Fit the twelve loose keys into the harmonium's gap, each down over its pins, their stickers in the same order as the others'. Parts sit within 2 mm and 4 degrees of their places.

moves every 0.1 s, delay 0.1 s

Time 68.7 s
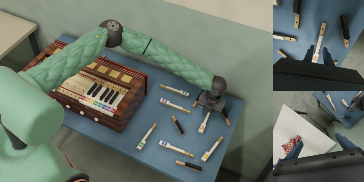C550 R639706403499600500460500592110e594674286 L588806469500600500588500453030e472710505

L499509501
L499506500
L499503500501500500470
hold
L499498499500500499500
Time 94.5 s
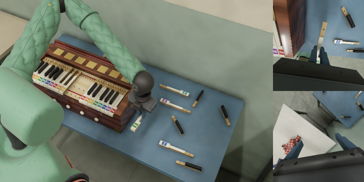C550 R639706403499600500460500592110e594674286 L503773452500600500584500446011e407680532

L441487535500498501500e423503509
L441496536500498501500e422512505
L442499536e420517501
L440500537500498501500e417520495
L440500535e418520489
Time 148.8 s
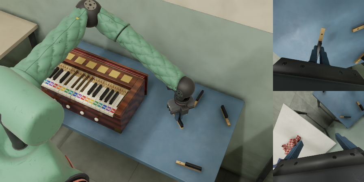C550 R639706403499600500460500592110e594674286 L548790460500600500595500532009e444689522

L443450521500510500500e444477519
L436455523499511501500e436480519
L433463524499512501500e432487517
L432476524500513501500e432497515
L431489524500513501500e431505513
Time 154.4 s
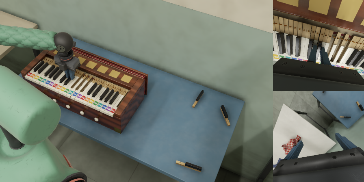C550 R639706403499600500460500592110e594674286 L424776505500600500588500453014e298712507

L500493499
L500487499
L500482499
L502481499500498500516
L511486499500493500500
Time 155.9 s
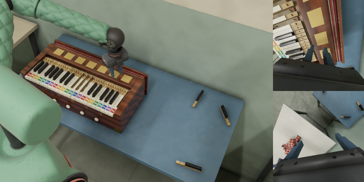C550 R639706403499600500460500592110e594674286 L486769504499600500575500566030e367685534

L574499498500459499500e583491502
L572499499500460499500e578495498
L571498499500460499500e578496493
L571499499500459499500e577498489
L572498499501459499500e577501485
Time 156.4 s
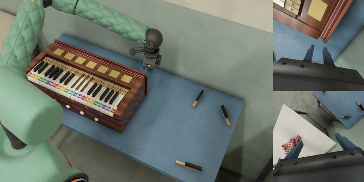C550 R639706403499600500460500592110e594674286 L527769503499600500509500600030e408679532

L572499499501460499500e574505482
L572501499500459499500e574507478
L570507499500460499500e573511474
L570515499501460499500e574520471
L562528500501465499500e567529471
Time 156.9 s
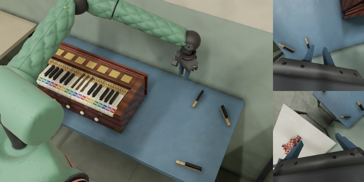C550 R639706403499600500460500592110e594674286 L566772502499600500439499579030e445682520

L553539500500470499500e560537472
L534545501500479499500e544539479
L517547501501488499500e529538486
L505543502e519534491
L499534502e513529494
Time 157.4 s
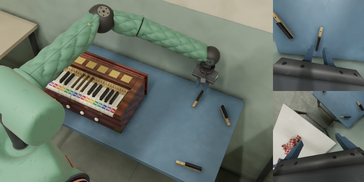C550 R639706403499600500460500592110e594674286 L583796501499600500416499554030e464696511

L498522502500500499500e510522495
L498510500
L498503500
hold
hold
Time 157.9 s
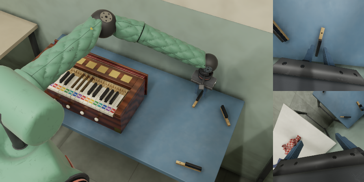C550 R639706403499600500460500592110e594674286 L583802502500600500416500554030e465700511

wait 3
L498498501
hold
hold
L498498500
hold
hold
L499503500
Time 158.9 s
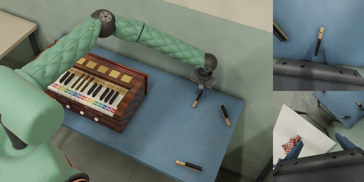C550 R639706403499600500460500592110e594674286 L583802502500600500416500554030e464700511

L499508500
L499510499
L499508500
L499505500
L499502499500500500470
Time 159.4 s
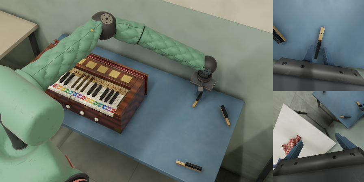C550 R639706403499600500460500592110e594674286 L583807502500600500416500554030e465703511

L499500499
hold
hold
hold
hold
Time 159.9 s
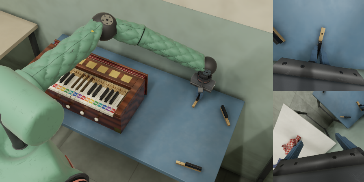C550 R639706403499600500460500592110e594674286 L583807502500600500416500554009e465704511

hold
L498495500
L498490500
L498477500e504493496
L496463500500502500500
L486453500500508500500
L473451500500514500500e479478511
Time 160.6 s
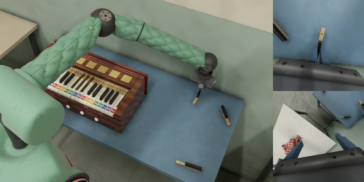C550 R639706403499600500460500592110e594674286 L582796502500600500417500556009e461695513

L457448501500524500500e463473518
L443449500499532500500e453474522
L433453500499538500500
L430460499500540501500
L429474499500540502500e442494520
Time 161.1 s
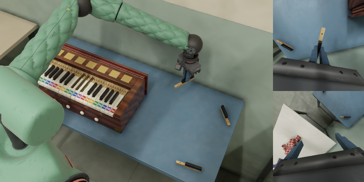C550 R639706403499600500460500592110e594674286 L555771502501600500458500591009e430679526

L429486499500541501500e442500518
L429496499499541501500e442506516
L427499500499542501500e440509514
L429499500500541501500e442510510
L428499499500541501500e439511507
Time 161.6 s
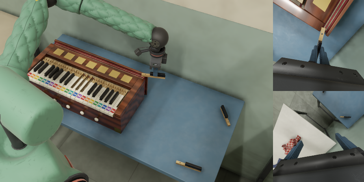C550 R639706403499600500460500592110e594674286 L518765501501600500532500595009e394679534

L428500498500541501500e437513504
L429499499500541501500e436515501
L428499500500541501500e433516497
L429500499500540501500e433518493
L430500499500540501500e431521489
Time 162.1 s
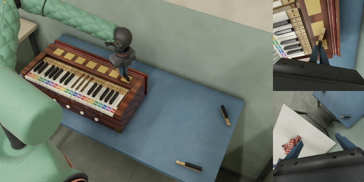C550 R639706403499600500460500592110e594674286 L480765501501600500588499547009e356687533

L428500499499541501500e428522483
L428500499499541501500e426526478
L431499499500539501500e430529474
L440499499500534501500e440526473
L452500499500528500500e452523474
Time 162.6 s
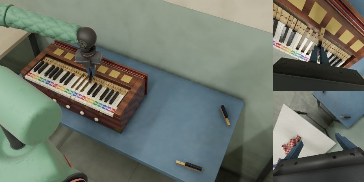C550 R639706403499600500460500592110e594674286 L443765501500600500597500475009e316701519

L470500499500518501500
L485500500500509501500
L495503500
L498508499500501500500
L499510499
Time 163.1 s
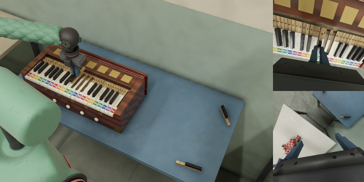C550 R639706403499600500460500592110e594675287 L432767501500600500588500453009e307706514

L499508499
L499504499
hold
L500499499
hold
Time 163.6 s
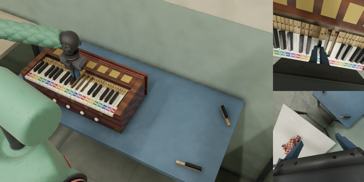C550 R639706403499600500460500592110e594675286 L432770501500600500588500453009e306707514

hold
hold
L500499499
L501499498
hold
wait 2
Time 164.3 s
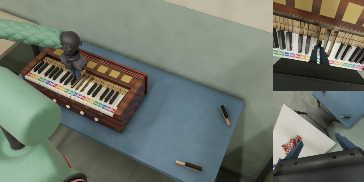C550 R639706403499600500460500592110e594675286 L432770500500600500588500453009e307707514

hold
L499499500
L499501500500499500500
L499503500
L499503499
L499503499
L499504499
L500504499
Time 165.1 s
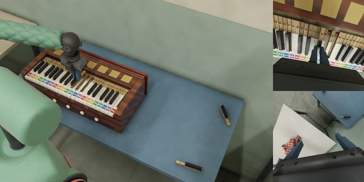C550 R639706403499600500460500592110e594675286 L432773501500600500589500454009e307707514

L500504498
L500504499
L499504499
L499503499
L499503499
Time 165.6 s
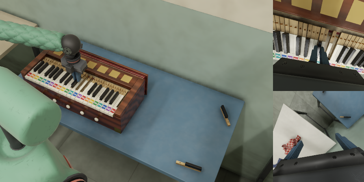C550 R639706403499600500460500592110e594675286 L432776500500600500589500454009e307708514

hold
L500499499
hold
hold
hold
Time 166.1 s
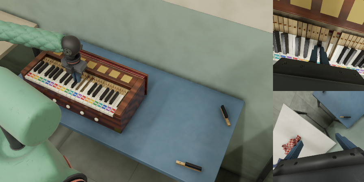C550 R639706403499600500460500592110e594675286 L432776500500600500589500454009e308708515

hold
hold
L499499499500500500510
L499499499500500500505
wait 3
L499495499
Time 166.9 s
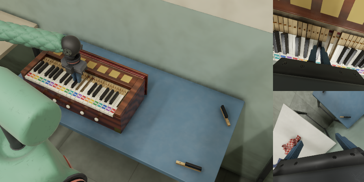C550 R639706403499600500460500592110e594675286 L432776500500600500589500454014e307708515

L499489499
L500484499
L500480499500500500516
L505483496500498500500
L511492491500496500500
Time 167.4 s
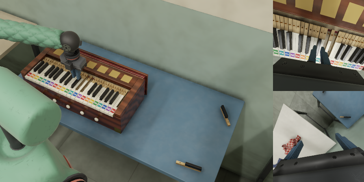C550 R639706403499600500460500592110e594675286 L433769500500600500589500455030e308707515

L523497483500492500500
L537498473500487500500e555473529
L547499466500483500500
L552498462500480500500
L554499458500479500500
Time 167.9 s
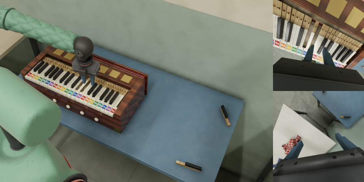C550 R639706403499600500460500592110e594675287 L454769485500600500598500479030e337694528

L554499458500480499500e591474521
L555499458500480499500e593476515
L554498459500479499500e591481508
L555499458499479499500e590487502
L555498459499479499500e588489495
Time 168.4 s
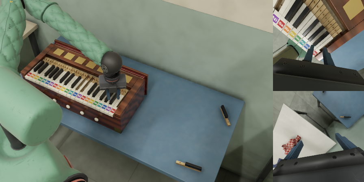C550 R639706403499600500460500592110e594674286 L483769463500600500598500518030e385682535

L555498460500479499500e585492490
L554498460500479499500e582494485
L554499460499480499500e578497481
L555498460499480499500e575498477
L555498460500479499500e573500473
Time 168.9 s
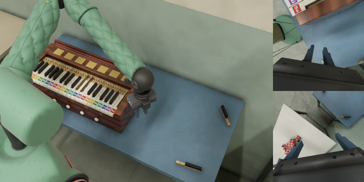C550 R639706403499600500460500592110e594674286 L513769441500600500584500554030e428676526

L555499459500478499500e569501470
L555500460500479499500e566504467
L554502461500480499500e562506465
L554509461499479499500e561510462
L554518461499479499500
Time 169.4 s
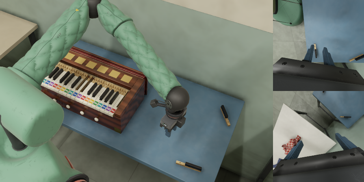C550 R639706403499600500460500592110e594674286 L544771419499600500557500582030e462676507

L547528467500482499500
L537538474500486499500e544531469
L524543483500491499500e533533477
L512545491500495499500e522533486
L504540498e513530493
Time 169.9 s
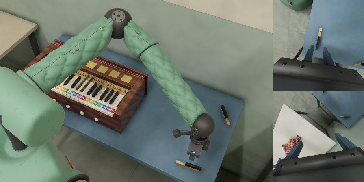C550 R639706403499600500460500592110e594674286 L561792406499600500537500593030e482689492

L500531501e508526497
L499520501e506518497
L499510501
L499503500
hold
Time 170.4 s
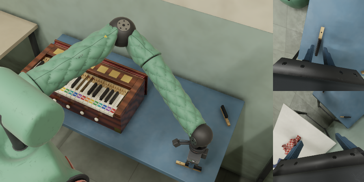C550 R639706403499600500460500592110e594674286 L562802406500600500537500593030e484695491

hold
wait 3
L498498501
hold
L498499501
hold
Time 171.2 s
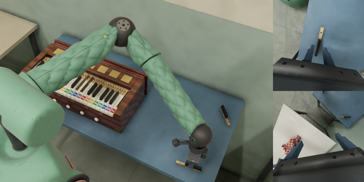C550 R639706403499600500460500592110e594674286 L562802406500600500537500593030e484695492

hold
L499504499
L499509499
L498510499
L498507500
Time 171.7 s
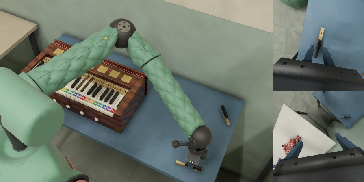C550 R639706403499600500460500592110e594674286 L561806406500600500537500593030e485698492

L499504500
L499502500500500500470
hold
hold
hold
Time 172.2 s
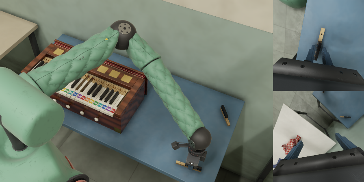C550 R639706403499600500460500592110e594674286 L561807406499600500537500593010e485699491

hold
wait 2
L499494500
L499487500
L497473501e497490502
L494461503500501500500e493480504
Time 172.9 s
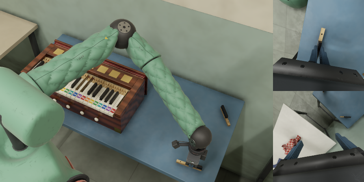C550 R639706403499600500460500592110e594674286 L561802406500600500537500593009e484696492

L487452509500505500500e485476511
L476450517500509500500e475475519
L462448528500514500500e460474531
L451450535500519500500e450477536
L445456540500521501500e443480538
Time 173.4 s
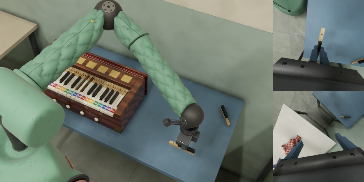C550 R639706403499600500460500592110e594674286 L546776417501600500555500583009e465679505

L442462542500522501500e438484537
L442478541500522501500e438495535
L442490542500522501500e437504533
L442497542500522501500e436509530
L443499542500522501500e434512527
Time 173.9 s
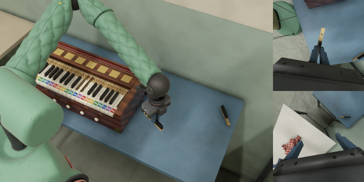C550 R639706403499600500460500592110e594674286 L516765440500600500584500554009e429674525

L442500542501522500500e429512524
L441500542501522500500e425513520
L440499542500523501500e421514515
L441499543500523501500e418517510
L441500543500522501500e416519505
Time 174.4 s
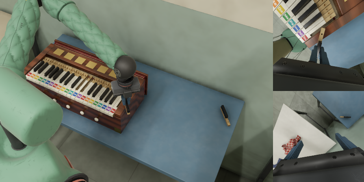C550 R639706403499600500460500592110e594675286 L485765463501600500599500515009e385681534

L442500541500522501500e417520499
L442500542501522500500e415522492
L443499542501522500500e416525486
L441499542501522501500e417527480
L444499540500521501500e423529476
